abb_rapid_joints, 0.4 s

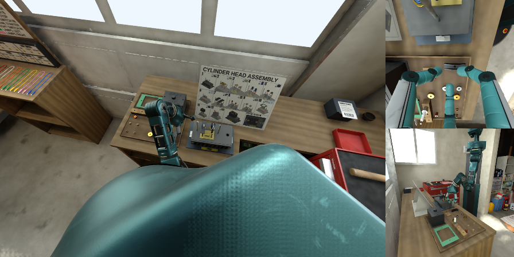R joints 23 16 113 -34 -102 -137, 416 -207 963, 0 -1 -100, -16 99 -1, 37, tips 0 -27 152, 23 13 153, -23 13 152. Torso joints 744. Base. Head -39 61. Camera 79 -40 1620, 37 -31 -88, -63 -77 0
MoveAbsJ [22.9,15.6,112.8,-33.9,-101.7,-137.2], vmax, fine, tool0;
g_MoveTo 36.6;
Set_thumb [0.0,-26.8,152.4];
Set_index [22.8,13.2,152.6];
Set_middle [-23.1,13.4,152.2];
Set_torso [743.6];
Set_base [0.0,0.0,0.0];
Set_head [-39.4,61.3];

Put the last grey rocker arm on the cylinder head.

MoveAbsJ [21.2,11.9,107.6,-33.8,-95.5,-130.8], vmax, fine, tool0;
g_MoveTo 36.8;
Set_thumb [0.0,-27.4,152.6];
Set_index [22.5,13.6,152.6];
Set_middle [-23.3,13.3,152.1];
